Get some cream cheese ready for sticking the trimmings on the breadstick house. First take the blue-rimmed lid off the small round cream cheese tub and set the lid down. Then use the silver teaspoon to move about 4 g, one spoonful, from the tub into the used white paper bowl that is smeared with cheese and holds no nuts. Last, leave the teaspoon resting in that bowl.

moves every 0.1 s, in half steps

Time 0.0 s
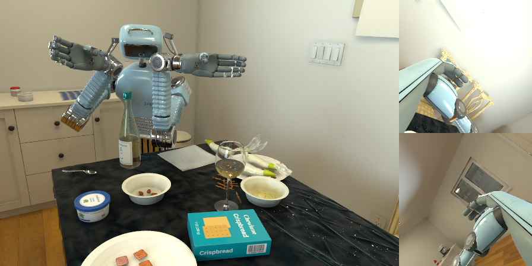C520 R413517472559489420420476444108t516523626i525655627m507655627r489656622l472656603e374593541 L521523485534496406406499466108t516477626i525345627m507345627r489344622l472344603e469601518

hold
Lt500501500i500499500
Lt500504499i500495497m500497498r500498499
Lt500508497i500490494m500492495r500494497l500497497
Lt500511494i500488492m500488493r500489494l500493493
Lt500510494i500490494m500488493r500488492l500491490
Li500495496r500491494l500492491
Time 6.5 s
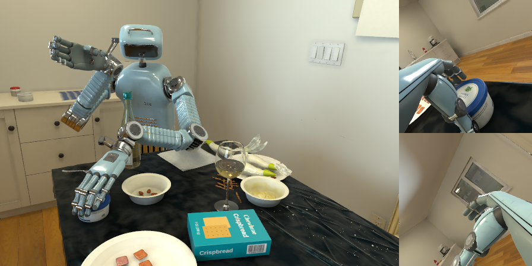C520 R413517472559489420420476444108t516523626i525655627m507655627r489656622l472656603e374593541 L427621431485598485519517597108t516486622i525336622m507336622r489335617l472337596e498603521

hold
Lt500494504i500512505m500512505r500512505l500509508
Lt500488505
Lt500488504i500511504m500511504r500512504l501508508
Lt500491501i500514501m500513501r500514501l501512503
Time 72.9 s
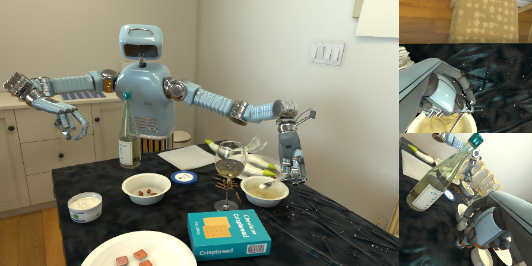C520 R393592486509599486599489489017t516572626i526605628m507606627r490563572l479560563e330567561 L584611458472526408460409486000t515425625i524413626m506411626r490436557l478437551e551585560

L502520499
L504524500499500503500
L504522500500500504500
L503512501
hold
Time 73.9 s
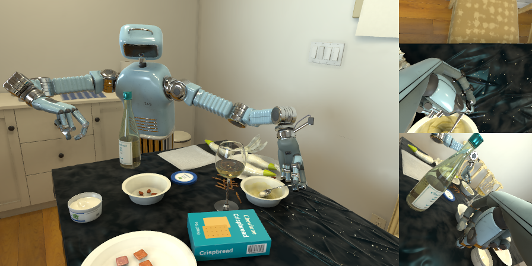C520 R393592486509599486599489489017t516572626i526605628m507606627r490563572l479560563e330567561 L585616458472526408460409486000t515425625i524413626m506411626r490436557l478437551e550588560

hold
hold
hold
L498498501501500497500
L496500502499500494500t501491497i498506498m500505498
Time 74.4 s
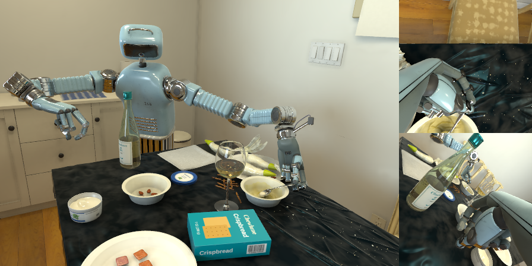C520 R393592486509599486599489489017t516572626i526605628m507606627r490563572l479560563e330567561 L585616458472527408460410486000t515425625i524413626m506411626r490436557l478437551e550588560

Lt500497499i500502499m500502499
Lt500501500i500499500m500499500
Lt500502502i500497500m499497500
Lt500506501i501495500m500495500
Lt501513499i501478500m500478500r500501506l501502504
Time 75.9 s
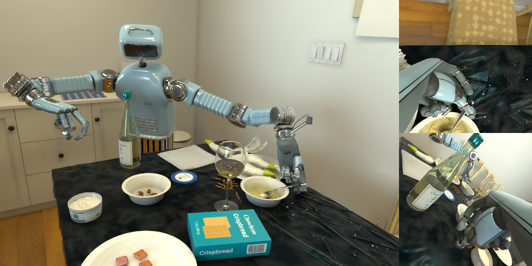C520 R393592486509599486599489489017t516572626i526605628m507606627r490563572l479560563e330567561 L586616459473527408458410486029t516433626i525388627m507388627r491437571l480440562e551589562

L522494525t500507501i500494500m500494500
L524484526t500519501i500483500m500482500
L525466522t500520501i500482500m500481500
L525440513
L525420502i500495500l501500500
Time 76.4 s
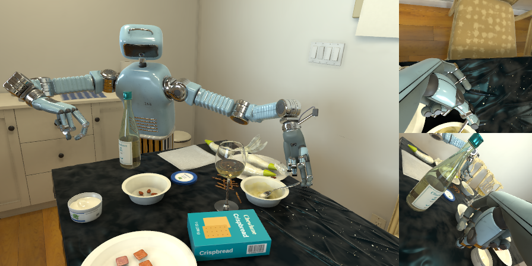C520 R393592486509599486599489489017t516572626i526605628m507606627r490563572l479560563e330567561 L592609465473527408458410487066t516452628i526370627m507369627r491437572l479439563e553584565

L523412499m500499500
L522414499
L518430501
L513452501
L506476499
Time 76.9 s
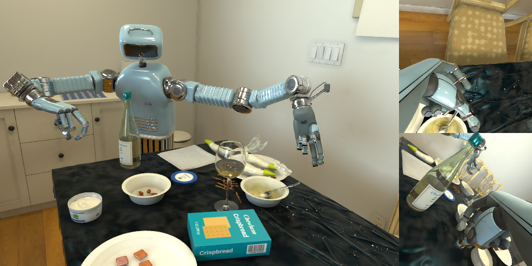C520 R393592486509599486599489489017t516572626i526605628m507606627r490563572l479560563e330567561 L598589465473527408458410486069t516454628i526368628m507368627r491437572l480439563e552570558

hold
hold
hold
hold
hold
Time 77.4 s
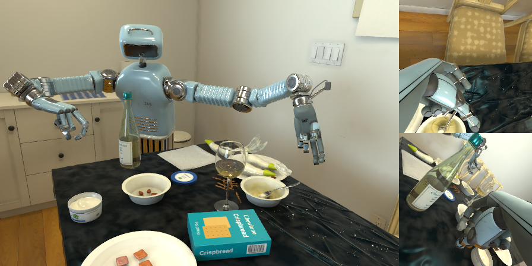C520 R393592486509599486599489489017t516572626i526605628m507606627r490563572l479560563e330567561 L598588465473527408458410486069t516454628i526368628m507368627r491437572l480439563e552569558

hold
hold
hold
hold
hold
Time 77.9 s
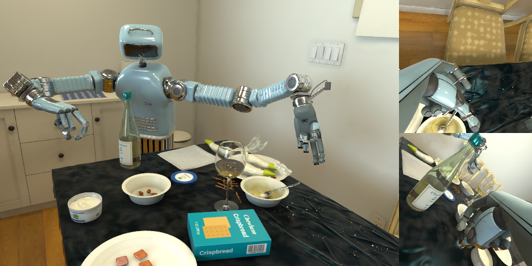C520 R393592486509599486599489489017t516572626i526605628m507606627r490563572l479560563e330567561 L598588465473527408458410486069t516454628i526368628m507368627r491437572l480439563e552569558

hold
hold
hold
hold
hold
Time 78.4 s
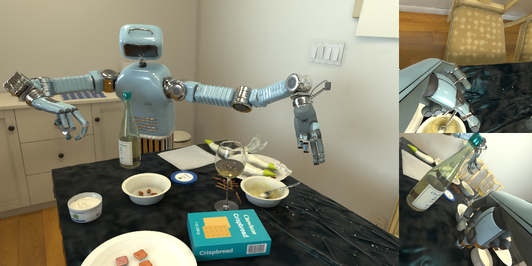C520 R393592486509599486599489489017t516572626i526605628m507606627r490563572l479560563e330567561 L598588465473527408458410486069t516454628i526368628m507368627r491437572l480439563e552569558

done
